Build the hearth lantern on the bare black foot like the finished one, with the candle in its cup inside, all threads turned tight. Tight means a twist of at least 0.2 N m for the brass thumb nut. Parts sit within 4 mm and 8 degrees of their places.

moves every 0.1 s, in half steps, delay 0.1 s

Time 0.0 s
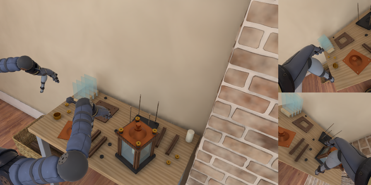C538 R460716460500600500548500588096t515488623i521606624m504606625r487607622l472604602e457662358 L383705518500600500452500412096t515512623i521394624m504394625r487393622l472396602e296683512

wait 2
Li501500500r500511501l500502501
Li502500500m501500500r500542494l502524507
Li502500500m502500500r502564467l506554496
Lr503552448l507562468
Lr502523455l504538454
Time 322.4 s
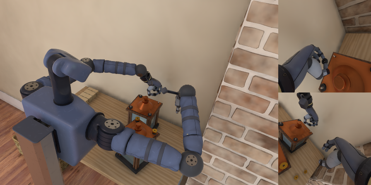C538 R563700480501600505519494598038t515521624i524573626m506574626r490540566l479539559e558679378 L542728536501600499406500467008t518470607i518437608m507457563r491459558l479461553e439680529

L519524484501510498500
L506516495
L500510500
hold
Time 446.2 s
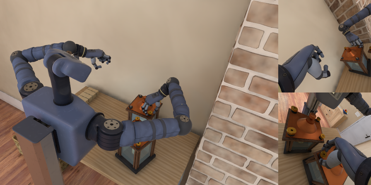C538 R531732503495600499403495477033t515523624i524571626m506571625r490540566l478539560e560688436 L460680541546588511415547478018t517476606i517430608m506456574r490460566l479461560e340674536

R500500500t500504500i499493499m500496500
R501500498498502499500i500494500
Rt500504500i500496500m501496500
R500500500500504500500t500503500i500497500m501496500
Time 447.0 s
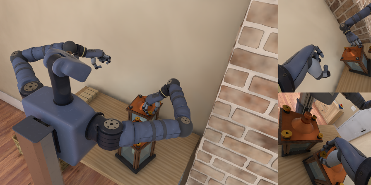C538 R531732503495600499400495495022t515528624i524564625m506565625r490540566l478539560e561688431 L459681541546588511415547478018t517476606i517430608m506456574r490460566l479461560e340674536

R501500496500602500500t505537483i497481493m499483492
R500500497500604500500t505533485r500500497l501500497e507486406
R498500499502596501500t506531487m500483493r500500497l501500497
R497498500503586500500t505527489i497483494m500484494
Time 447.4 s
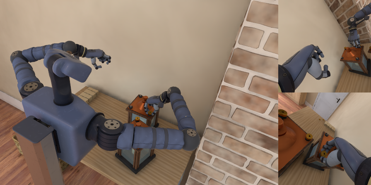C538 R531732503496600502428496569016t514532623i524563625m506564625r490540563l479539557e564685408 L460680541546588511415547478018t517476606i517430608m506456574r490460566l479461560e340674536

R497500500501580498500t505523491i497486495m500488495r500500497l500500498
R498500499500578500500t504517495i498490497m500491497r500501497l500500498
R498500499499576502500t504515495i498491497m500492497l500500498
R498502499500576500500t503511497i498492498m500494498r500501497l500501498
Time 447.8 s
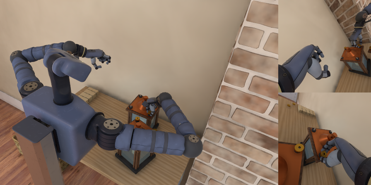C538 R531732503499600505480495598017t514531624i524563625m506564625r490540559l479539554e564684402 L460680541546588511415547478018t517476606i517430608m506456574r490460566l479461560e340674536

R497502500500582500500t503509498i498493498m500495498
R497500500500588500500m500494498r500501498l500501499
R497502500500596500500t504512497i498492498m500493497l500501499
R497502500500600500500t504513496m500492497r500501499e494508602
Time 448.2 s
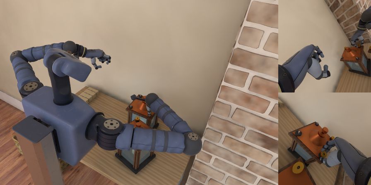C538 R531732503502600505541495591018t514530624i524563625m506565625r490541557l478540552e564686412 L460680541546588511415547478018t517476606i517430608m506456574r490460566l479461560e340674536

R497500500498588499500r499501499l500501499
R499500502498568499500m500493497
R498500499498538499500
hold
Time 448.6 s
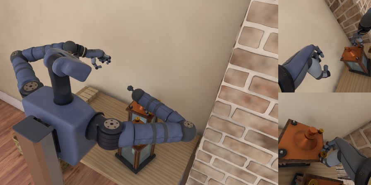C538 R531732503504600504582494557018t514530624i524563626m506564625r490542556l478541551e562687426 L460680541546588511415547478018t517476606i517430608m506456574r490460566l479461560e340674536

R498500499497502500500t503514496i498491497m500492497r500501500
Rt502509498i499493498m500495498
Rt502507498i499495498m500496498
Rt501502500i500498500m500499500r500499500
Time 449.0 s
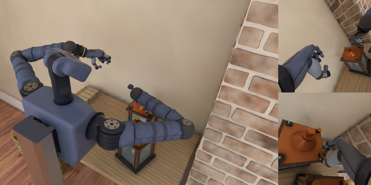C538 R531732503504600503585495552019t515530624i524563626m506565625r490543556l478541551e562687429 L460680541546588511415547478018t517476606i517430608m506456574r490460566l479461560e340674536

R498500499498494499500t500499500i500501500m500501500
R500500500498474499500t500498500i500502500m500502500
R501502498500450500500t500497500i499503500m500503500
R502500497500424500500t500496500i500504500m500504500e513486412
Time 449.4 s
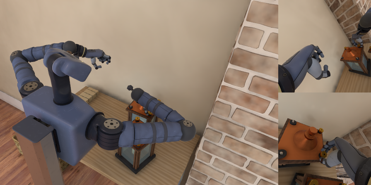C538 R530733503504600503573495568023t514528624i524565626m506567625r490542556l478541551e563687423 L459680541546588511415547478018t517476606i517430608m506456574r490460566l479461560e340674536

R502500497500406500500t500495500i500506500m500504500r500500503l500499504
R502498497502406501500r500499504l500499503
R502498497500412503500r500498508l501498506e500484430
R503500500500418503500l501500503
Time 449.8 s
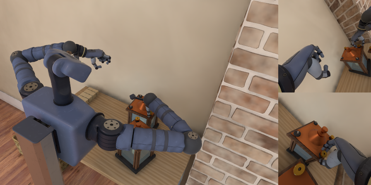C538 R531733502501600504514496599033t514523624i524571626m506571625r490541560l478540554e564684405 L460680541546588511415547478018t517476606i517430608m506456574r490460566l479461560e340674536

R503500502502422501500l500501503
R503500502502426501500r500500502l500500502
R503498502502426501500r500500502l500500502
R503498502502424501500
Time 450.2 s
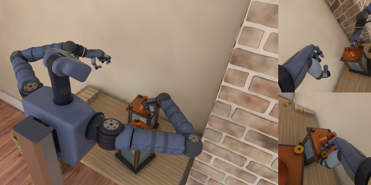C538 R531733503498600504465496594033t514523624i524571626m506571625r490540565l478540558e564683402 L459680541546588511415547478018t517476606i517430608m506456574r490460566l479461560e340674536

R502500501500420500500l501500501
R500500500501410498500
R499500502500400500500
R500500503500396500500l500499501
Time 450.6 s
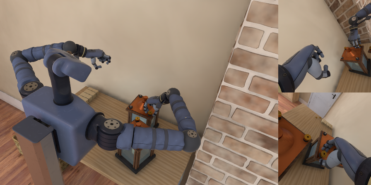C538 R531732503496600503416495554033t514523624i524571626m506571625r490540566l479540559e564686411 L460680541546588511415547478018t517476606i517430608m506456574r490460566l479461560e340674536

R500500503500398500500e484504603
R499500502500412500500
R499500502500432497500
R500500500500462497500
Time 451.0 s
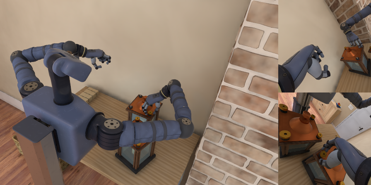C538 R531733503494600499401494488033t514523624i524571626m506571625r490540566l479539560e561688431 L460681541546588511415547478018t517476606i517430608m506456574r490460566l479461560e340674536

hold
hold
hold
Rt501504500i500494499m500496500
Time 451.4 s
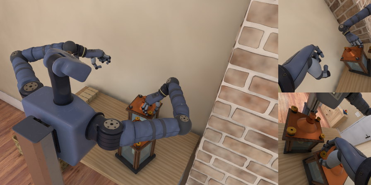C538 R531732503495600499403495477033t514523624i524571626m506571625r490540566l479539560e559688436 L460680541546588511415547478018t517476606i517430608m506456574r490460566l479461560e340674536

R500500500500502500500i500493499m500495500
R500500500500504500500t501504500i500494500m500495500
R498500499500508500500t500504500i500496500m500495500
R500500497500526500500i500501500m500496500
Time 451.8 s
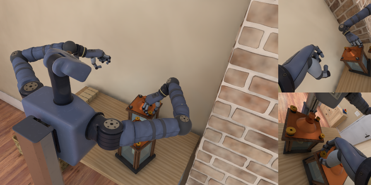C538 R531732503495600499402495479024t515527624i524565626m506566625r490540566l479539560e560688436 L459680541546588511415547478018t517476606i517430608m506456574r490460566l479461560e340674536

R501500498500548500500t500501500e514496451
R501500498500574500500t502514496i498492498m500494497r500501499l500500499
R500500497500594500500t504529489i497483495m499486493r500500497l501500497
R501498496502604501500t505536484i497480493m499482491e513488398
